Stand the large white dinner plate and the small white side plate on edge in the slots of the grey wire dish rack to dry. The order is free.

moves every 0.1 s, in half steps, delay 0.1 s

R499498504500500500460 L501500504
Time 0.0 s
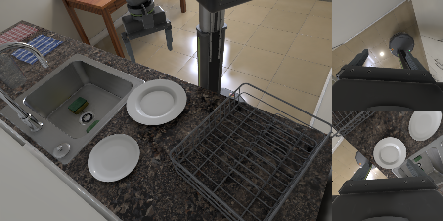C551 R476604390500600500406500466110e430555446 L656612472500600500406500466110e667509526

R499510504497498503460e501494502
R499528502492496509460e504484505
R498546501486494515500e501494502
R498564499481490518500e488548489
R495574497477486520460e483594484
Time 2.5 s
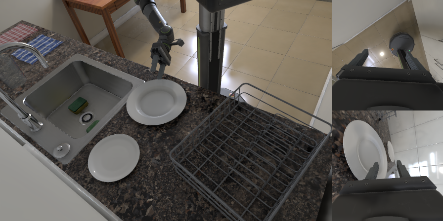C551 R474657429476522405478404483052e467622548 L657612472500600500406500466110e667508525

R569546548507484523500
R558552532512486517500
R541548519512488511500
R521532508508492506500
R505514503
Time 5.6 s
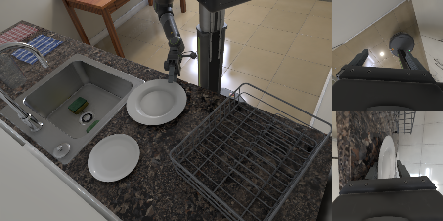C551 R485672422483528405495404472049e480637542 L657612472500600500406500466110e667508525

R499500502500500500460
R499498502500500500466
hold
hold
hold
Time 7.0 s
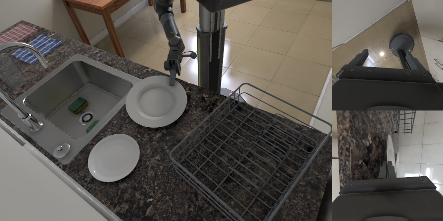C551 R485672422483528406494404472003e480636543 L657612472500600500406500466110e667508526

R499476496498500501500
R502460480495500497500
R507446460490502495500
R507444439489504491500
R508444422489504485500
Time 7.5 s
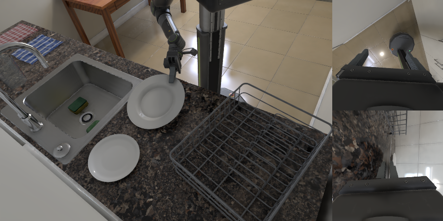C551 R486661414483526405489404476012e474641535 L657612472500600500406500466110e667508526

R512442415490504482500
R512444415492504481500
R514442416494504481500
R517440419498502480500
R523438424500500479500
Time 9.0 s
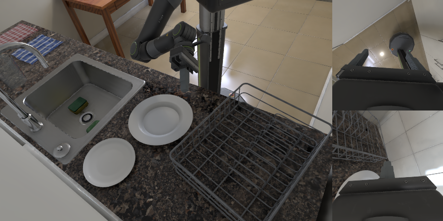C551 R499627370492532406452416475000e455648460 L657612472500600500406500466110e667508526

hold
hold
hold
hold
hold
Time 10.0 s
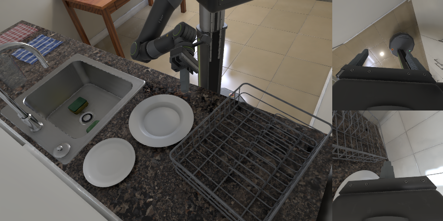C551 R499628370492532406452416475000e455648460 L657612472500600500406500466110e667508526

hold
hold
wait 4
R496512514499500504540
R494528527497498509540
R492544542495498512540
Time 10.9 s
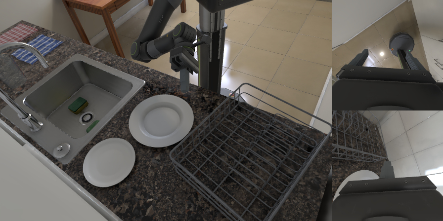C551 R499630371491532406454415476000e456650466 L657612472500600500406500466110e667509526

R490554555496498516540
R489558566496498520540
R490558570498498521529
R491558572500500521500
R491556572500500519500
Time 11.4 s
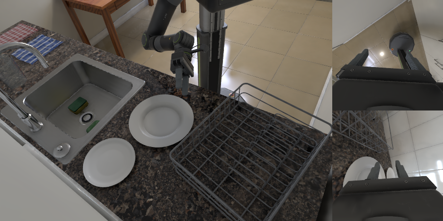C551 R496645388488528405470407477052e470656502 L657612472500600500406500466110e667508526

R491556572502498520500
R490558570502498520500
R489560566502500520500
R491560559503498518500
R493550544504496513500
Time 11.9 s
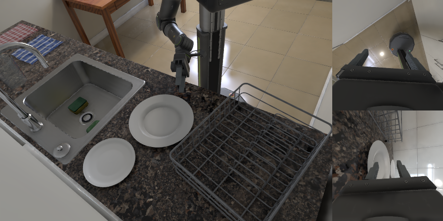C551 R494662407483527405489404475052e486648531 L657612472500600500406500466110e667508526

R495538531503498510500
R496520516
hold
hold
R496500501
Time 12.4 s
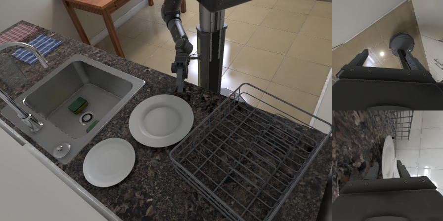C551 R493668412483527405495404473052e489646536 L657612472500600500406500466110e667508525

hold
R497504497
R494508487500498500500
R493510477
R491512469
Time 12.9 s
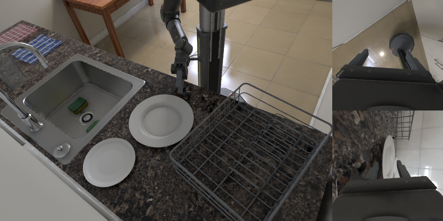C551 R492670410484527405496404473052e485647532 L657612472500600500406500466110e667508526

R490510467502500499500
R491506469
R493502471
R494500473
R494498475
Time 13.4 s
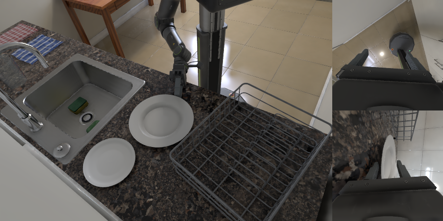C551 R491672401484528405495404472052e478652522 L657612472500600500406500466110e667508526

R495498478
R496500487
hold
hold
R499500502500500500460
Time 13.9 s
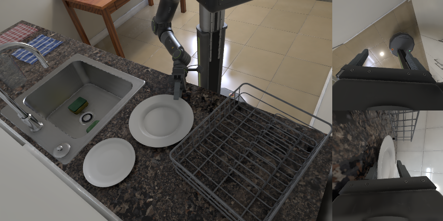C551 R490672397484528405495404472052e476653518 L657612472500600500406500466110e667508526

R499500502500500500460
R498500501500500500460
hold
R498498501500500500460
hold
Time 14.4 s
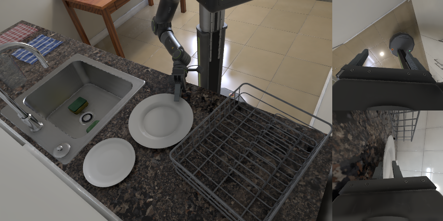C551 R490672397484528405495404472012e476653518 L657612472500600500406500466110e667508526

hold
hold
hold
R501496502498500501500
hold
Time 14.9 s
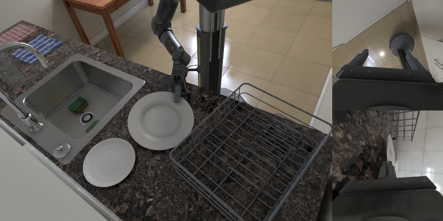C551 R490672397484528405495404472003e476653518 L657612472500600500406500466110e667508526

hold
R499486502
R498472501
R495450491495504497500
R492428480490508495500
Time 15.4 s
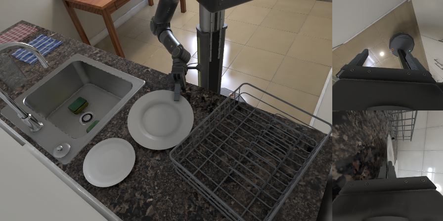C551 R489667396483530406492405471003e473653516 L657612472500600500406500466110e667508526

R490412467488510489500
R491406457486512483500
R498408444490512480500
R506412438493510477500
R518416436499506475500
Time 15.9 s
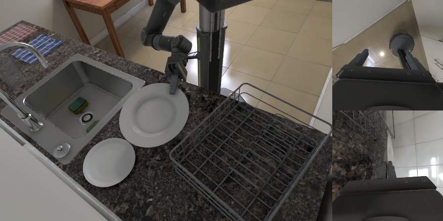C551 R488644383477530407471407478003e460654488 L657612472500600500406500466110e667508526

R527420437501504477500
R534422439506502477500
R541422442508498477500
R546422446510496478500
R552422451513494479500
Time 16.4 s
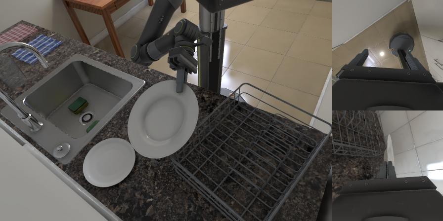C551 R498624365485545412448421468003e457643444 L656612472500600500406500466110e667509526

R556420458514492479500
R560420465516492476500
R562424471515492474500
R564430476515490474500
R563438481515490474500
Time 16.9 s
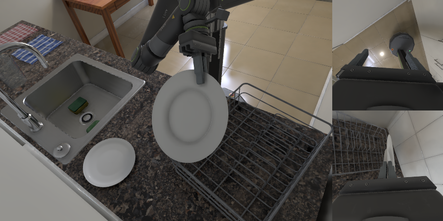C551 R515605355505563423434444450003e467625414 L657612472500600500406500466110e667509526

R564444483515490474500
R562452485515492474500
R559458486517492474500
R557466487520494475500
R555472487520496475500
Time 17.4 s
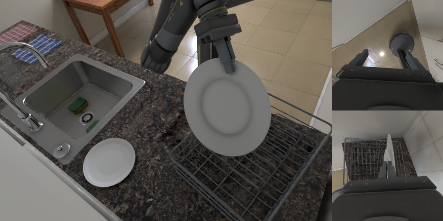C551 R532593350529573438427475436003e480614401 L657612472500600500406500466110e667509526

R554480486520496475500
R550486485522496475500
R547494483522496477500
R547502482522496477500
R544508480524496476500
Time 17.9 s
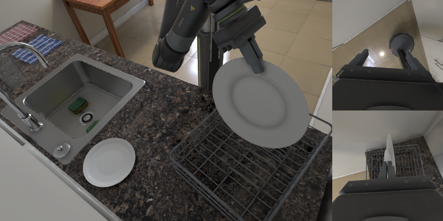C551 R547592344549576457428508431003e490610396 L657612472500600500406500466110e667509527

R540512479522496477500
R531512484518498482500
R522510489511498488500
R510504497506498492500
hold
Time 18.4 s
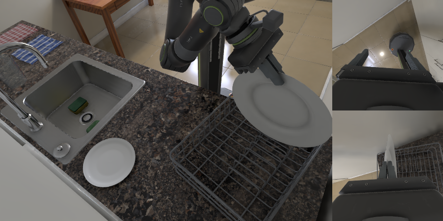C551 R555596339561574471432529432003e494611395 L657612472500600500406500466110e668509527

R497494505
hold
hold
R499496502
R499500504499498498500
R502508506501496496500
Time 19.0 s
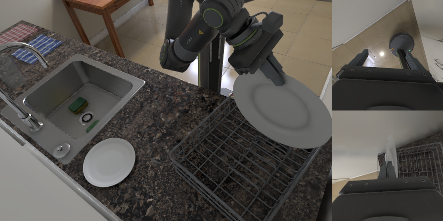C551 R555596339561574471433529432003e494611396 L657612472500600500406500466110e668509527

R502520506503496495500
R502530506
R499538502501498498500
R493542498503498495500
R488542493506500494500
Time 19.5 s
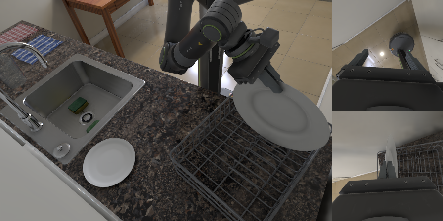C551 R555605339564573474435532431003e492617399 L657612472500600500406500466110e668509527

R487538491506500494500
R493532496
R501522504498500501500
R507514510497500503500
R512508513495500504500
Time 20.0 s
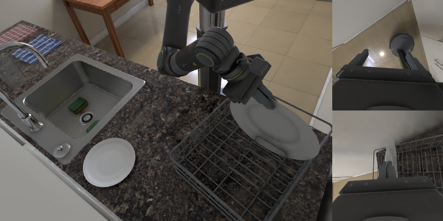C551 R554616337565572475436534431003e491622402 L656612472500600500406500466110e668509527

R512506513494500502500
R508504512496500501500
R507504508498500501533
R504500505
hold
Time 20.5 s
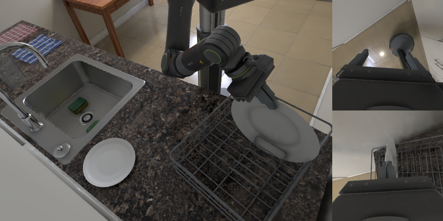C551 R556618339561574472434528430003e494625403 L656612472500600500406500466110e668509527

hold
hold
hold
hold
hold
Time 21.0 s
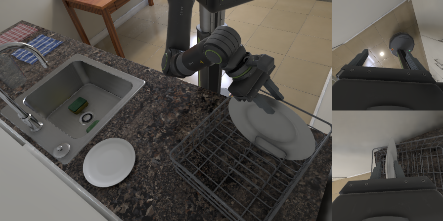C551 R557618340562573472435529430036e494625403 L657612472500600500406500466110e667509527

hold
hold
hold
R492486507
R482472510501500502500
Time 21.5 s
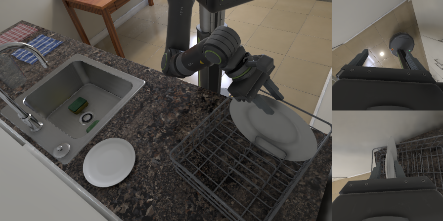C551 R556618340562573472435530430036e493624403 L657612472500600500406500466110e667509526

R472456513
R462448518499500504492
R448456520499502509500
R433470520496504516500
R422494518495506525500
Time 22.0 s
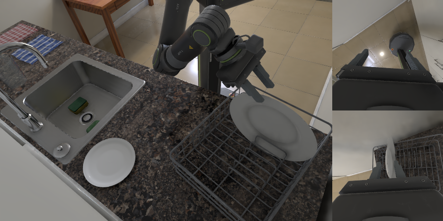C551 R546607343558576471432525431036e483616401 L657612472500600500406500466110e667509527

R415518516494508529500
R414538514493510531500
R417550511492510534500
R421558508492510536500
R423562507492510534500
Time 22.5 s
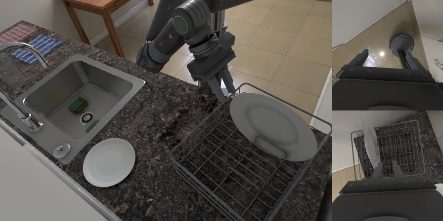C551 R523615346531587461423499436028e470619408 L656612472500600500406500466110e667509526

R423566509492510534500
R423566509492510534500
R421564509492510534500
R422562511492510534500
R422560511492510534500
